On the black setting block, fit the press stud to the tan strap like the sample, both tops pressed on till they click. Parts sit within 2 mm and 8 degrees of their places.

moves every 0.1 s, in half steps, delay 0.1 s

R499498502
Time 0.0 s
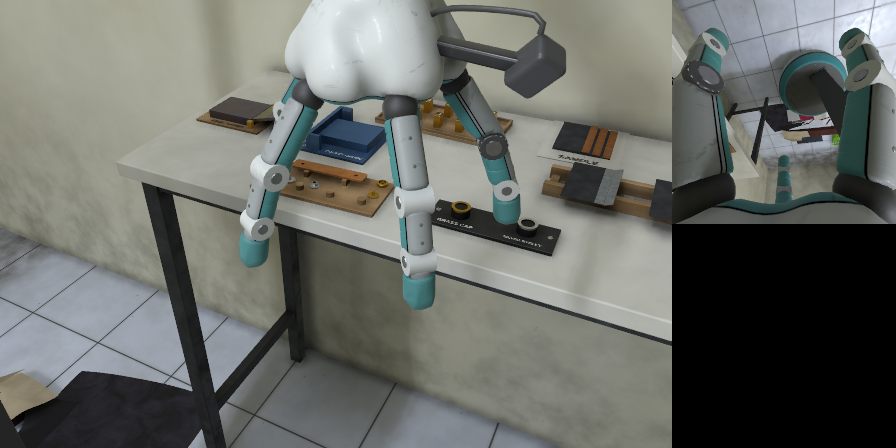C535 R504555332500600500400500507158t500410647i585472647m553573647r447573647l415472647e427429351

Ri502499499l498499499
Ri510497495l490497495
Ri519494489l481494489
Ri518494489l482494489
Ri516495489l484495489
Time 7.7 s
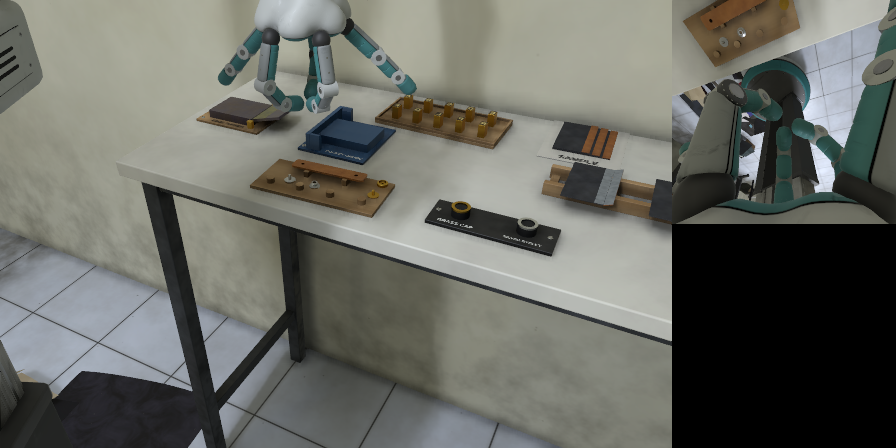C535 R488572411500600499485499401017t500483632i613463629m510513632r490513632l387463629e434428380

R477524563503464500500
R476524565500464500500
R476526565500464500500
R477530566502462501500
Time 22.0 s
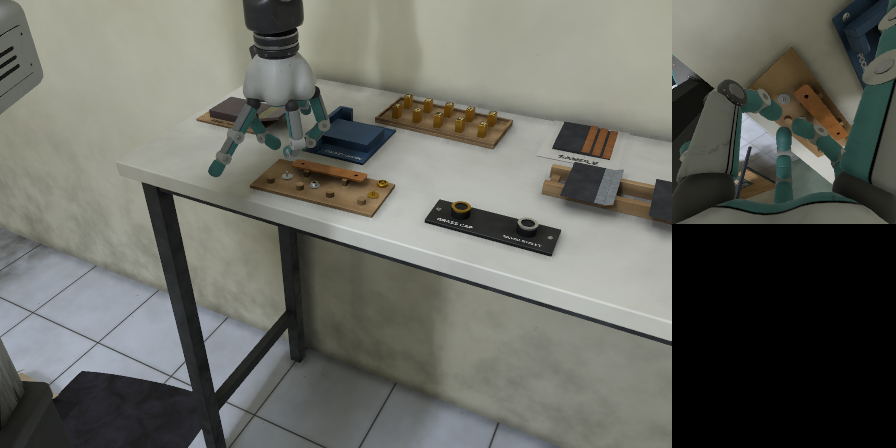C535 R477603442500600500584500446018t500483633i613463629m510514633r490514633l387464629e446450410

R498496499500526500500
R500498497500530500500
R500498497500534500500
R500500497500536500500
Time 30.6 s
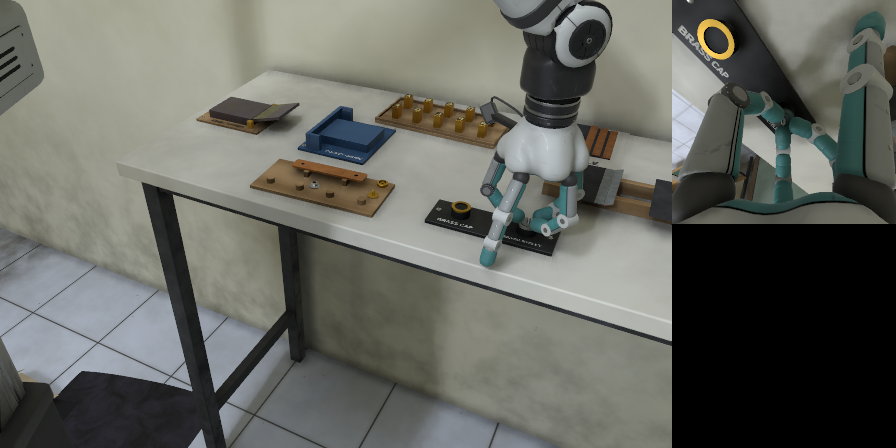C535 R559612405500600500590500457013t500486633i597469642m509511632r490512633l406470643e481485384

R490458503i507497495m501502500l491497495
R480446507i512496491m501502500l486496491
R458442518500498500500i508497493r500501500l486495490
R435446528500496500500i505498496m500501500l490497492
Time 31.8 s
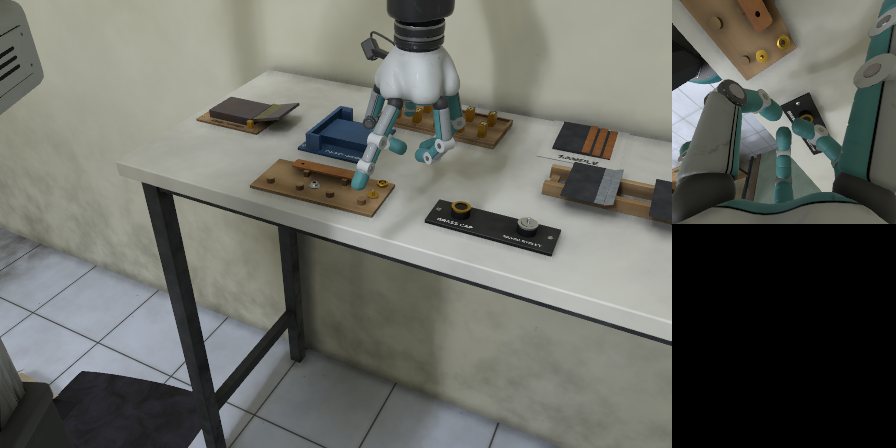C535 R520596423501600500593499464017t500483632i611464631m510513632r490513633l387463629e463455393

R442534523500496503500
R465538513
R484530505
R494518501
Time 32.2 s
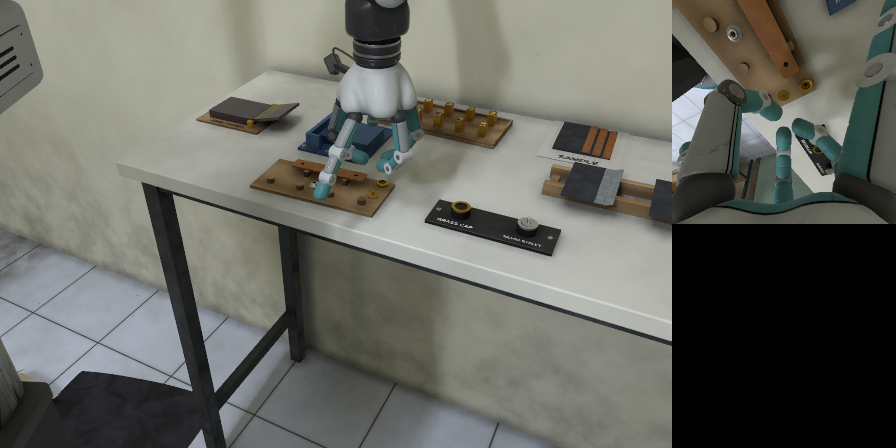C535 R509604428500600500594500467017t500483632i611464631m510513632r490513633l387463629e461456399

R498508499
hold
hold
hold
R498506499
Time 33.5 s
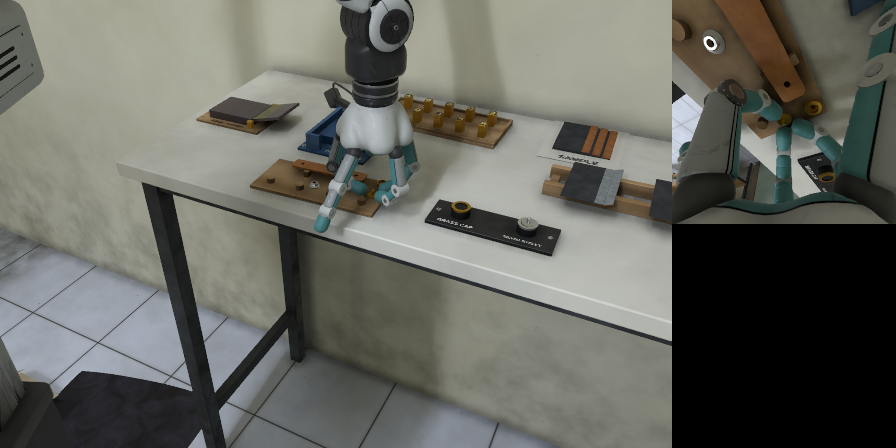C535 R510615428499600500594500467017t500483632i611464631m510513632r490513633l387463629e465465401

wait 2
R497498498t500503500i502500498m498498500r502498500
Rt500505500m497496500r503496500
hold
R497498498t500505500i502499498m497496500r503496500
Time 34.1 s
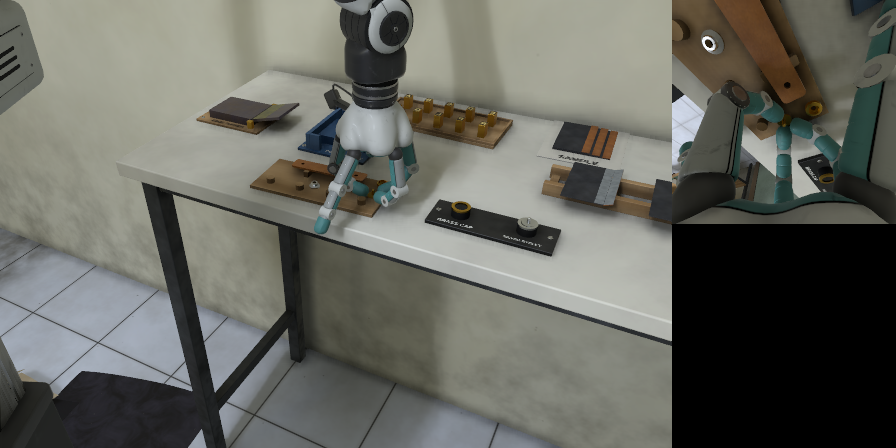C535 R510615428500600500594500467012t500486633i611464631m509512633r491512633l387463629e465465401

Rt500502498i502499498m499499498r501499498l501501501
Rt500503497i499500501m498498497r502498497l505502505
Ri496501504l506502505
Ri494502505l506502505
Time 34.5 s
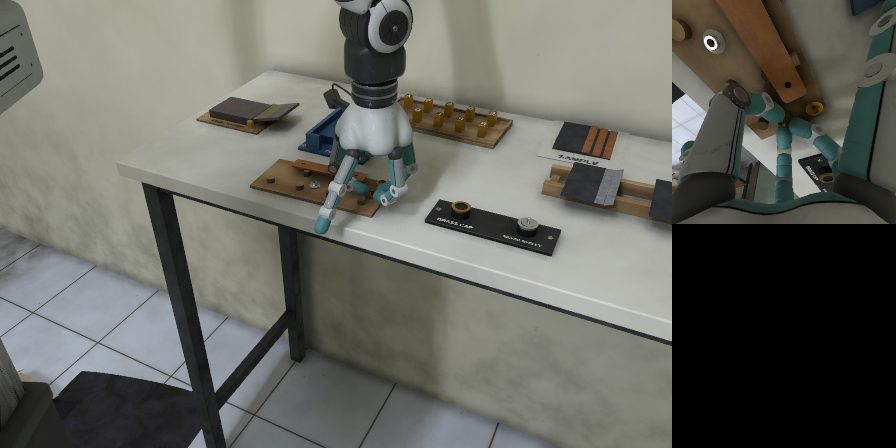C535 R509615428500600500594500467011t500487632i610464632m508511632r492512632l389464631e465465401

Ri494502505r501497498l506502505
Ri495502504l506502505
Ri495501503l506502504
Rl506502504
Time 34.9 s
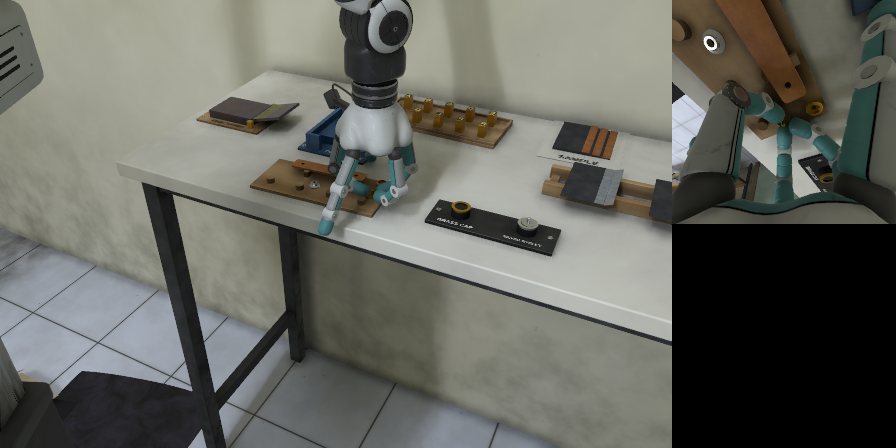C535 R509615428500600500594500467011t500487632i603467638m508511632r492512632l398467638e465465401

Ri497501502
Ri495502503l505502503
hold
hold
R498492499i496501502l503501502
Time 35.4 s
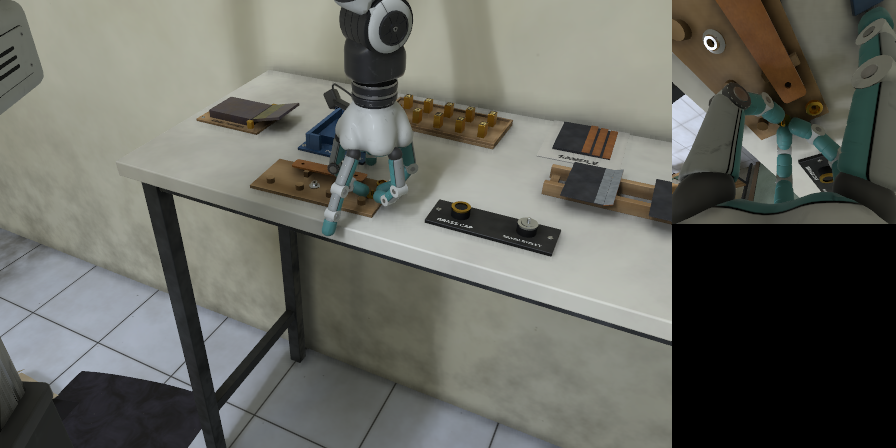C535 R509615428500600500594500467011t500487632i598468640m508511632r492512632l403469641e465465401

R498486499i495501503
R498478499
R500472497
R502460497500496500500
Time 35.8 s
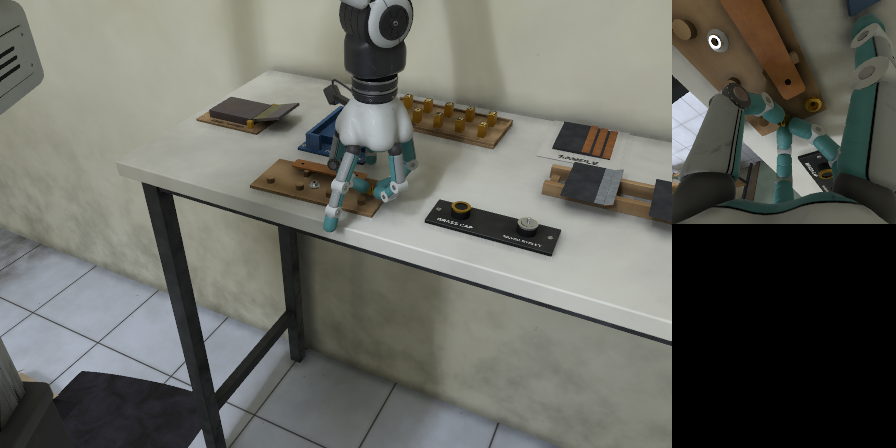C535 R509613428499600500594500467011t500487632i594469643m508511632r492512632l406470643e464463401

R508448493500492500500
R520442487500484500500
R533444483500476500500
R546454480500468500500
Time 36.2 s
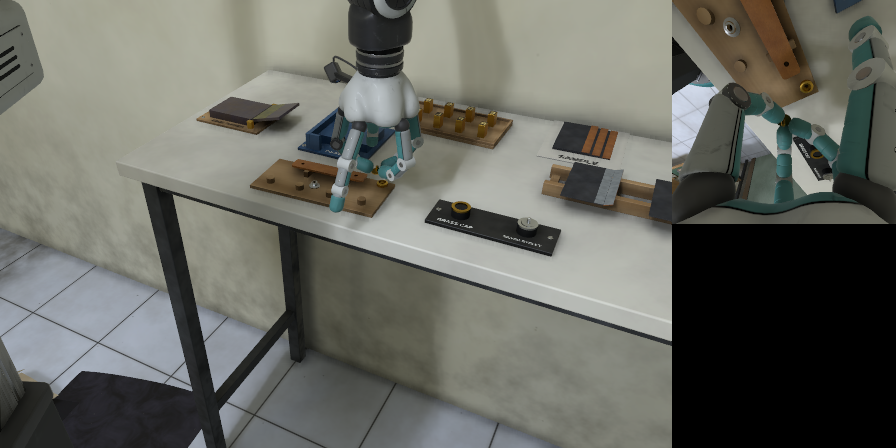C535 R513602426500600500597500475011t500487632i593469643m508511632r492512632l406470643e462456396

R550466478500464500500
R551478476500462500500r500496498
R551486476500462500500
R551492476498462499500
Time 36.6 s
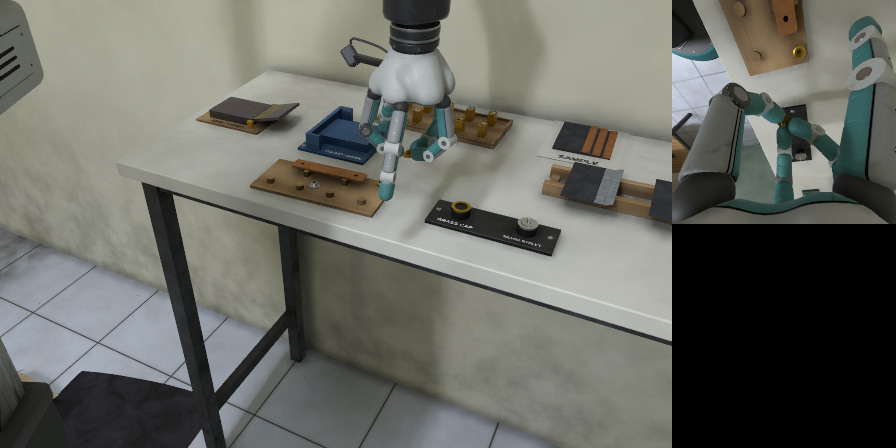C535 R522596422499600500600501498011t500487632i593469643m508511632r492512632l406470643e463455393

R549498475500464497500
R545504477501466498500
R540508480500470500500
R532516484500476500500
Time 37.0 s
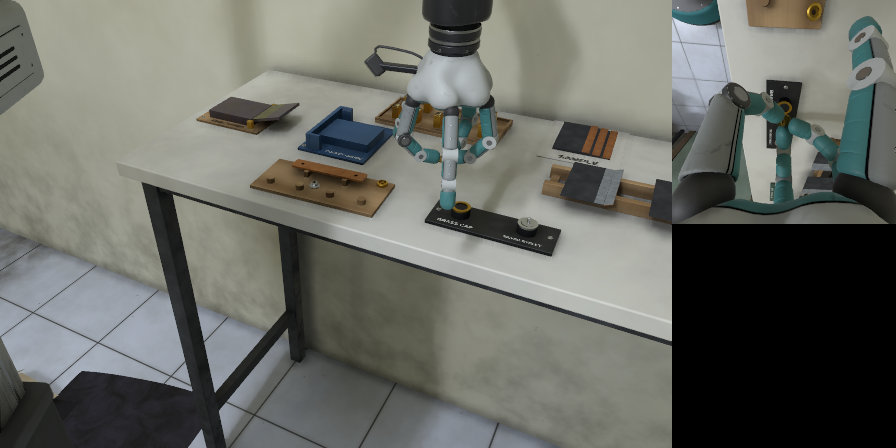C535 R533596418500600500597500525011t500487632i593469643m507511632r491511632l406470643e468460390

R523522490500482500500m500498499
R510522493498490499500
R502518497500496497500
hold
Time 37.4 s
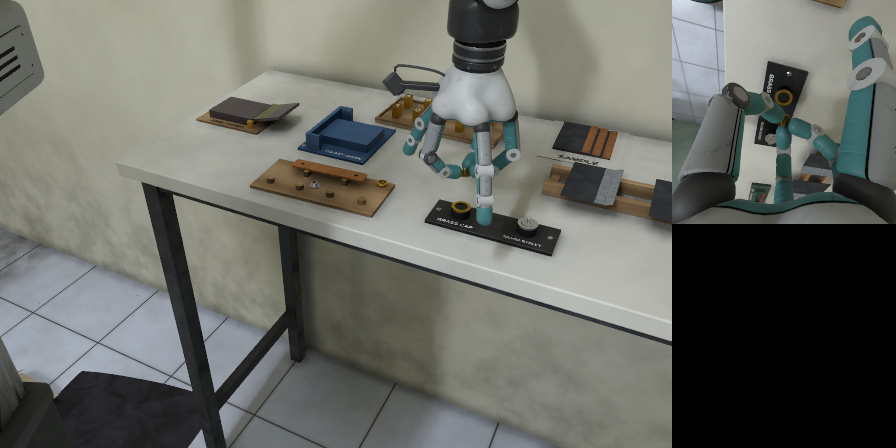C535 R539600415499600500593501538011t500487632i593469643m508511632r491511632l406470643e471465389

R498502499
R498498499500500500500
hold
hold
R498508499
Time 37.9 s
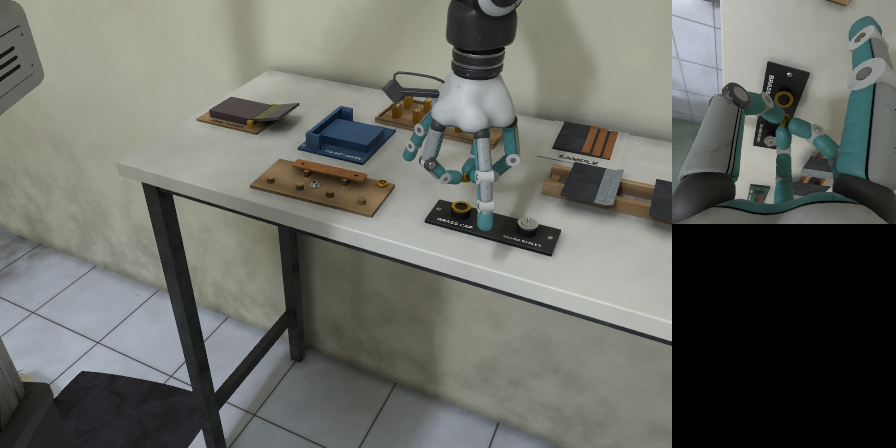C535 R539602415500600500592500538011t500487632i593469643m508511632r491511632l406470643e472466389

R498518499
R497530500
R497536500
R496534499
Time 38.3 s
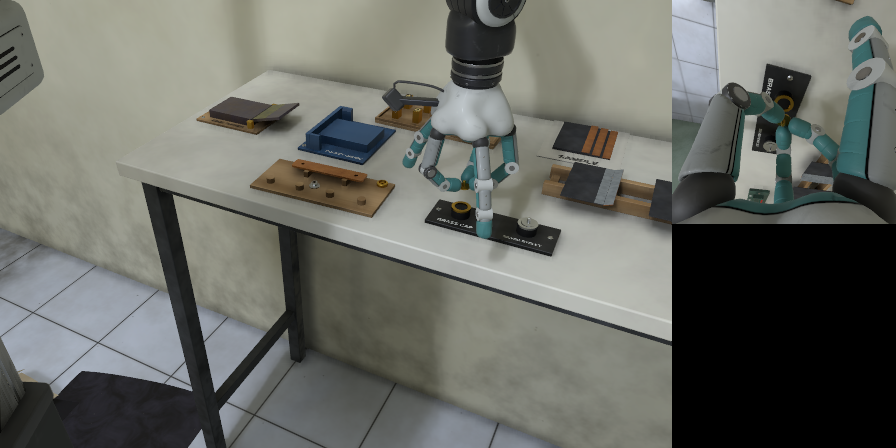C535 R539606415500600500592500538011t500487632i593469643m508511632r491511632l406470643e474470390

R497526498
R498514499
R498506499
hold
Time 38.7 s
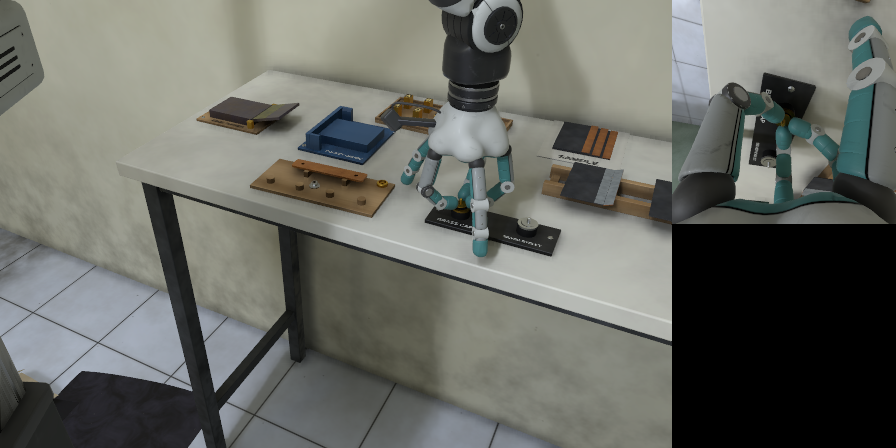C535 R538612415500600500592500538011t500487632i593469643m508511632r491511632l406470643e475473391

R498500499
hold
hold
Rt500503498m500499500r501498499
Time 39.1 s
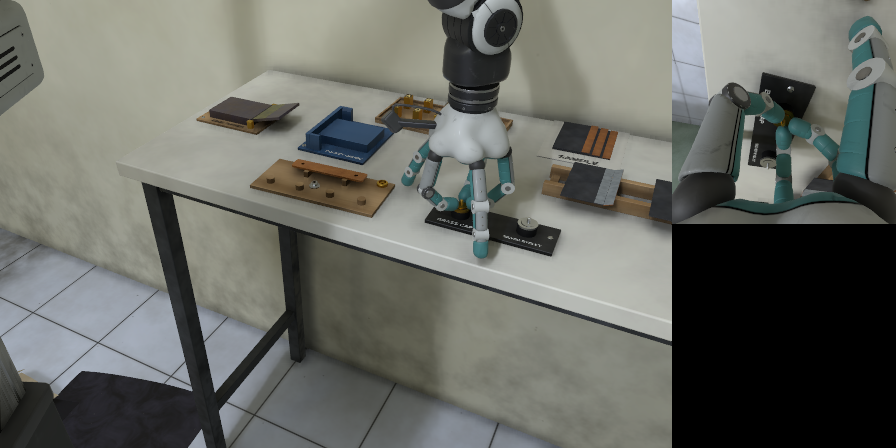C535 R539612415500600500592500538011t500487632i593469643m508511632r491511632l406470643e475473391

R498500499t500501500m500499500r500499500
Rt500499500m500501500r499500500
R497496498r499501500
R497488498t500498500m501501500
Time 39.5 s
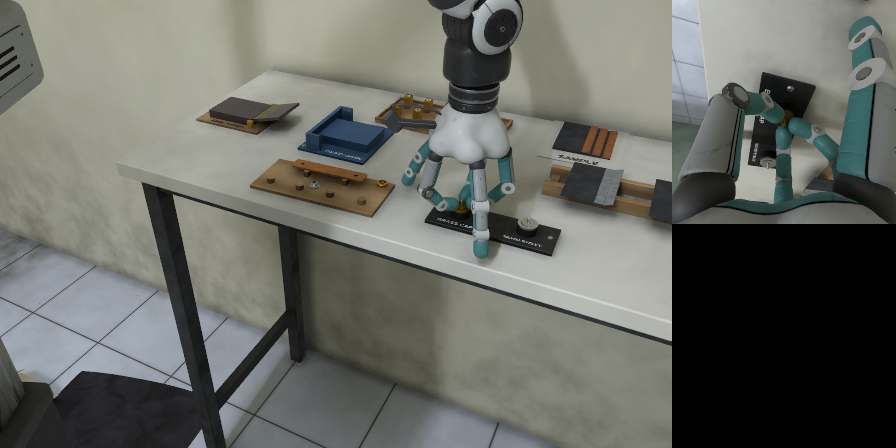C535 R539612415500600500592500538012t500486632i593469643m508511632r491512632l406470643e475473391

R497474500t500497500i504499498m502502500r499502500l497499498
R492456504500496500500t500494500i511497493m504505500r497505500l489496493
R480444510500490500500t500492500i513496491m505507500r496507500l487496491
R457442523500482500500i512497492r497505500l488496491
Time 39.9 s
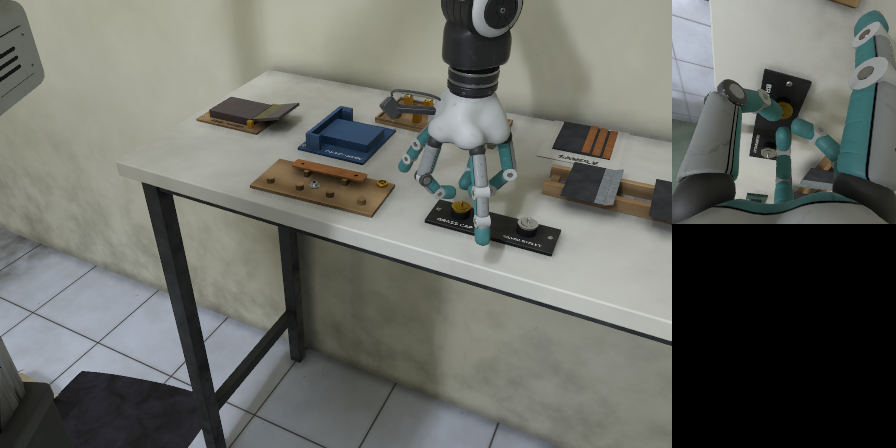C535 R537604416500600500591500541022t500480632i601467638m511515632r488516632l398467638e472467391

R436446537500472500500i510497492l491497492
R425458546500466500500i507498494l493498494
R423472547500464500500l495498496
R422482546500464503500
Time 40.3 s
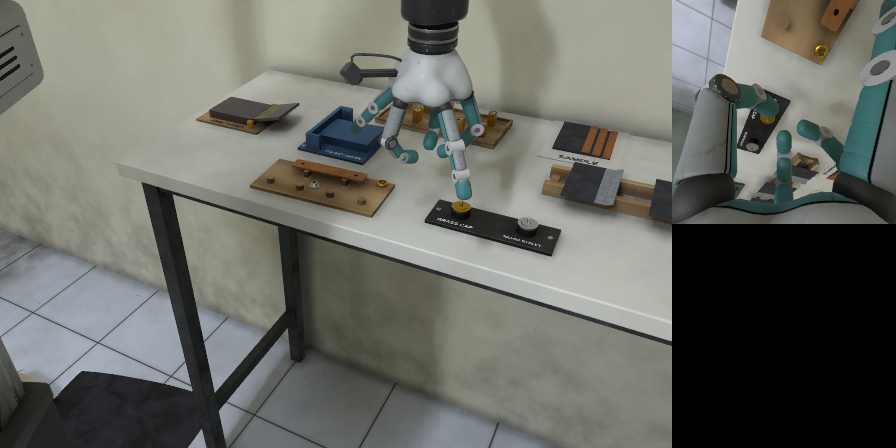C535 R525596424501600500581499558030t500477632i611464631m513518632r487518632l389464631e465458393

R422488546500464503500i502499499
R422494546500466500500
R422500546500466500500
R426508544500466500500
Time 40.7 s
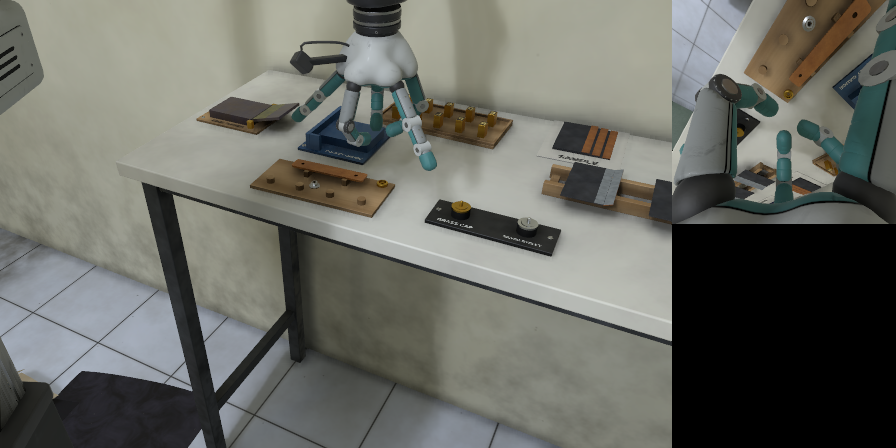C535 R508594434501600500564500577030t500477633i613463629m514519632r487518632l387463629e457452399

R431514540502468501500
R446524531502474501500
R461530521500482500500
R480526510
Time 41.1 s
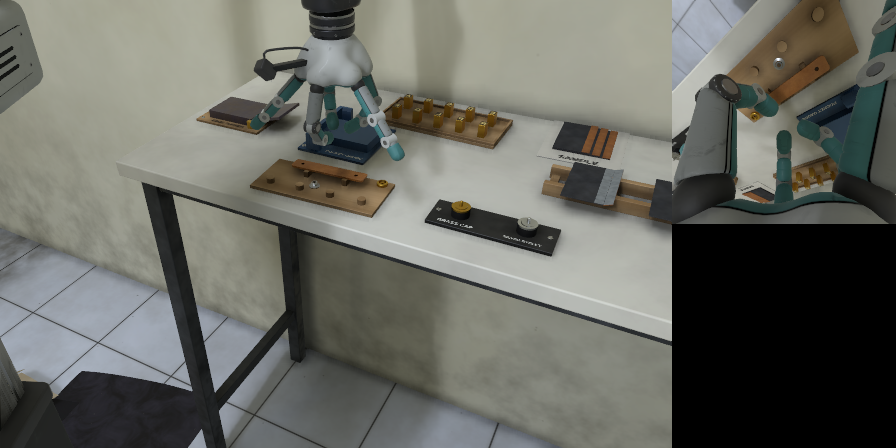C535 R495599443500600500544500590030t500477633i612464630m514519632r487518632l387463629e451452406

R490518503502498501500
R498508499
R500502497
R500498497500500500500
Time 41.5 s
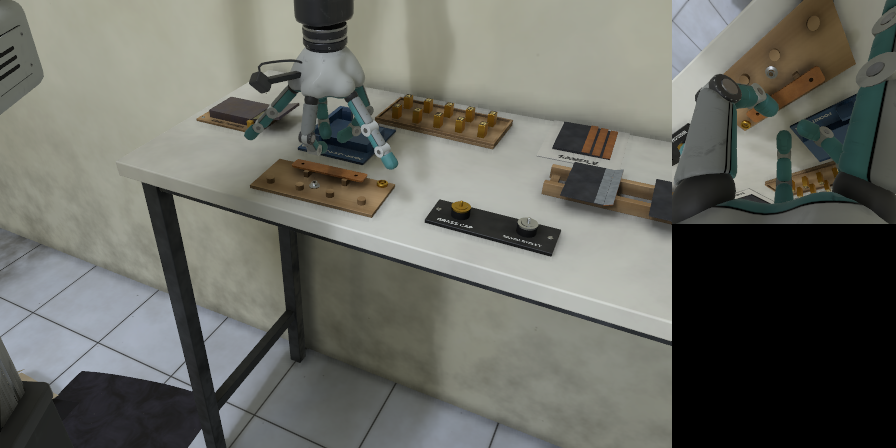C535 R494602443500600500544500590030t500477633i612464630m514519632r487518632l387463629e452454407

hold
R498498499
hold
R498500499
R498506499500498500500
R498516499
R498530499500498500500
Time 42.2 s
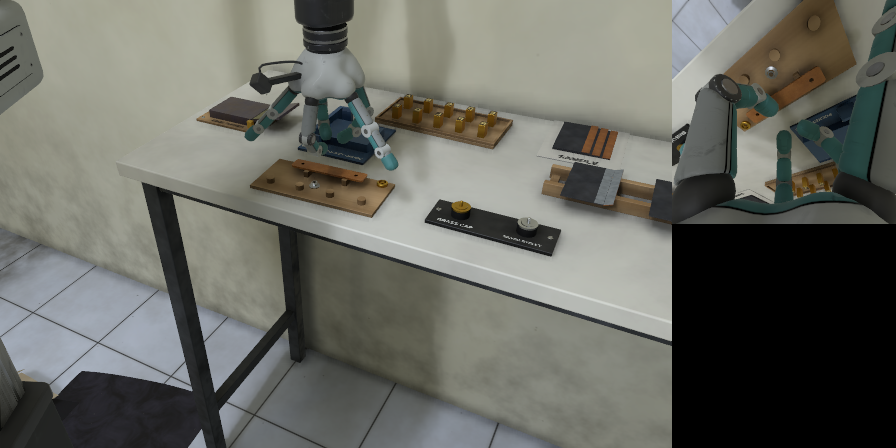C535 R494603443500600500543500590030t500477633i612464630m514519632r487518632l387463629e452454408

R498536499
R500534497
R500526497
R500516497
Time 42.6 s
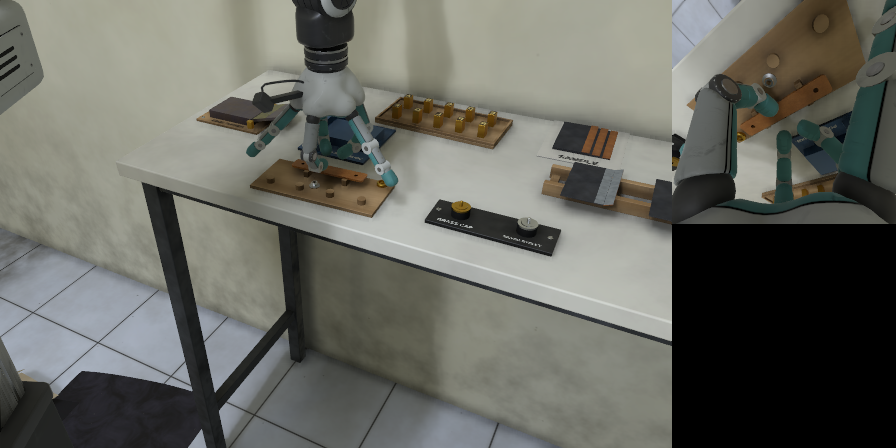C535 R494610444500600500542500591030t500477633i612464630m514519632r487518632l387463629e455459410

R498508499
hold
hold
hold
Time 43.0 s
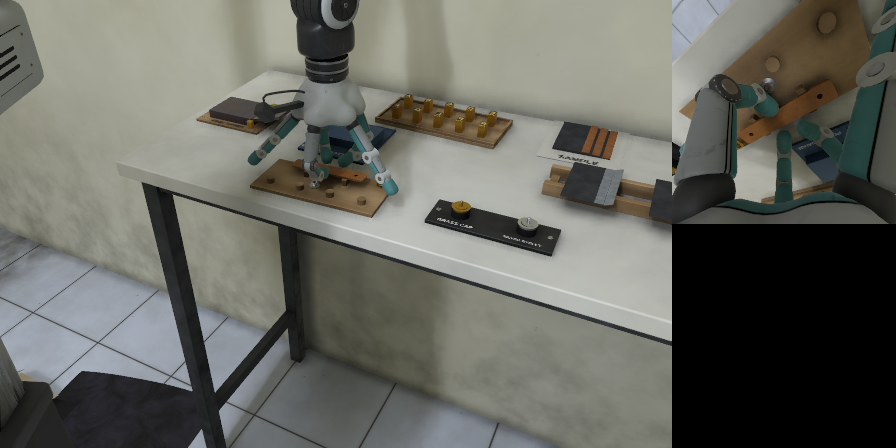C535 R494613444500600500542500591030t500477633i612464630m514519632r487518632l387463629e456461411

Rt500503500m498497500r502497500
Rt500505500m497496500r503496500
Rt500505500
Rt500505500m497496500r503496500
Rt500502500m497496500r501498500
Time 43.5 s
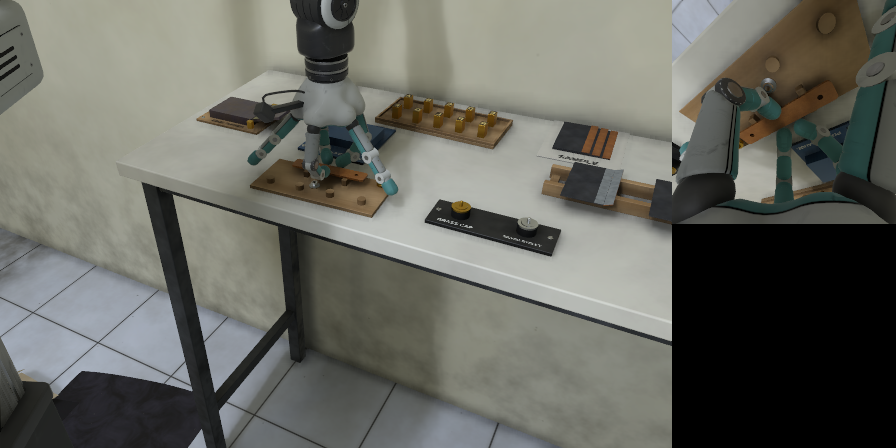C535 R494613444500600500542500591021t500481633i612464630m511515633r489515633l387463629e456461411

Rt500501498m499498498r501498498
Rt500504497i498501501m499497497r502497497l502501502
Rt500506496i495502505m498496496r502495496l506502505
Rt500506496i493502506r502496497l507502506
Ri494502505m499496497l506502505
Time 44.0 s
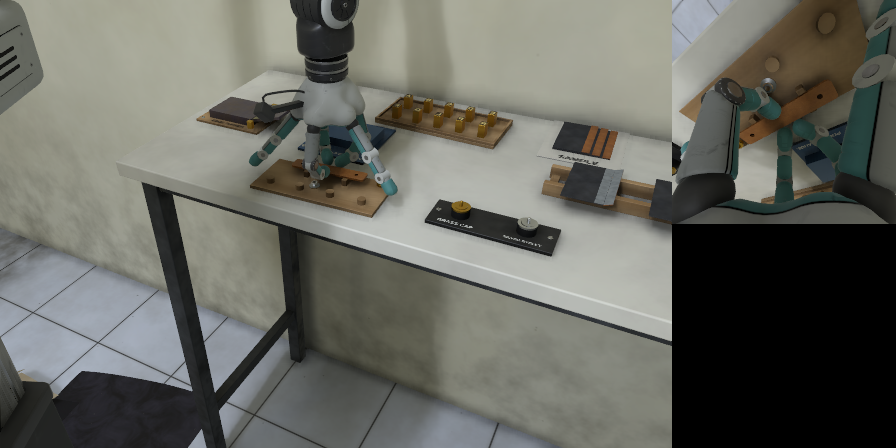C535 R494613444500600500542500591021t500481633i608465634m510515633r490515632l391465633e456461411

Ri494502504l506502505
Ri495502503r501495497l506502505
Ri497501502l506502504
Ri494502504
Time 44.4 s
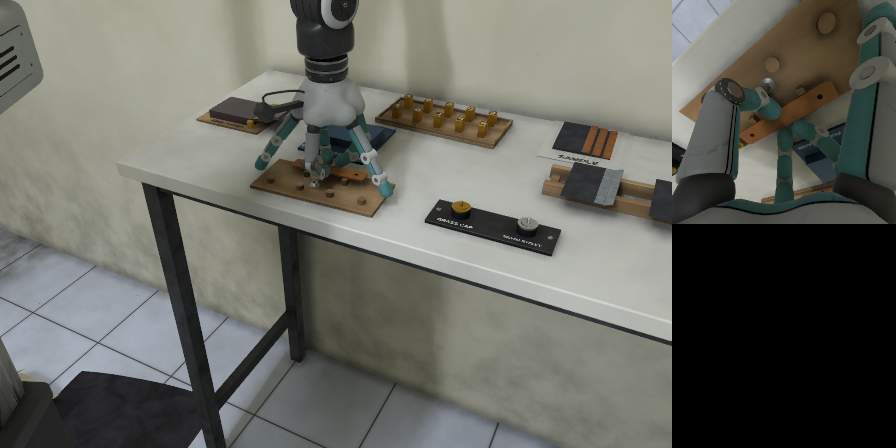C535 R494613444500600500542500591020t500481633i601467639m510515632r490515632l397466637e456461411

hold
Rr500495497l505502503
Rl506502503
R500498497
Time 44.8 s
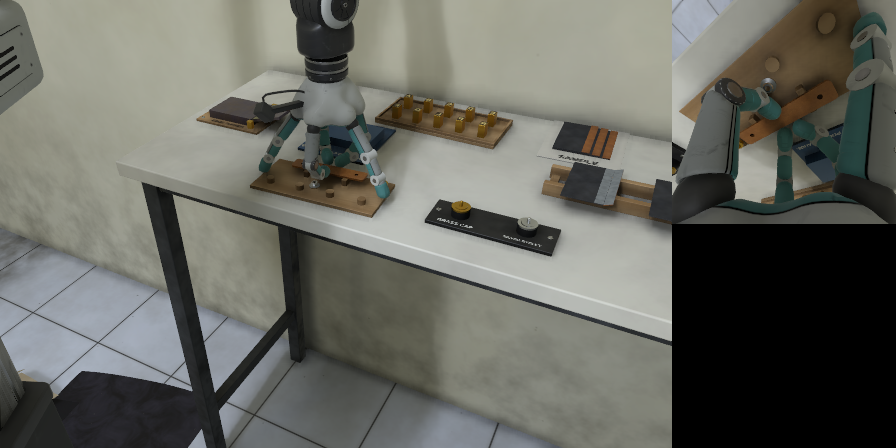C535 R494613444500600500542500591020t500481633i595469643m510515632r490515632l403468641e456461411

Rm500495497l504501502
Rl505501502
hold
R498492499
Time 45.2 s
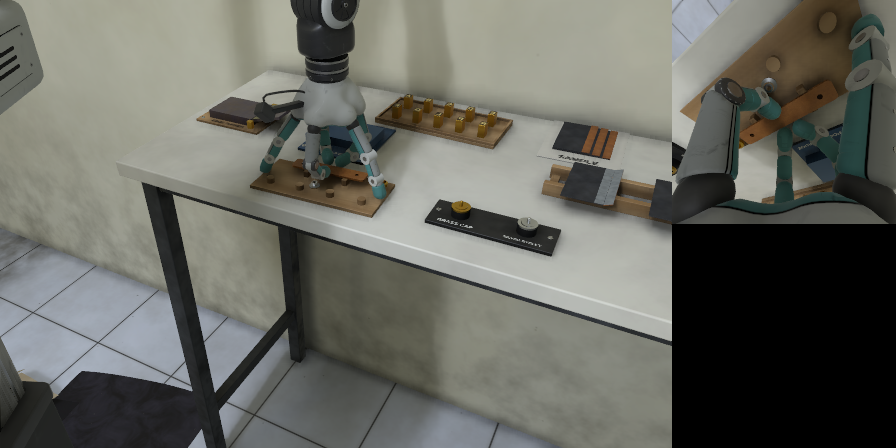C535 R494613443500600500542500591020t500481633i595469643m510515632r490515632l410470644e456461411

R500484497
R502468497
R508456493
R523448483
